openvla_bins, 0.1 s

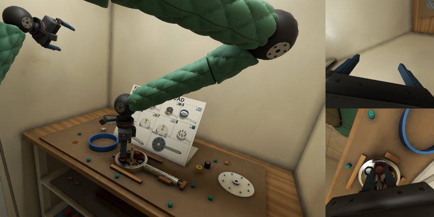R -166 183 744, -12 94 32, -25 -34 91, 25. L -463 -330 836, 25 -6 97, -67 71 22, 110. Base. Camera 486, 12 -94 -32

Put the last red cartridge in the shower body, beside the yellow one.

128 128 129 128 126 134 46 128 128 128 128 128 128 255 128 128 128
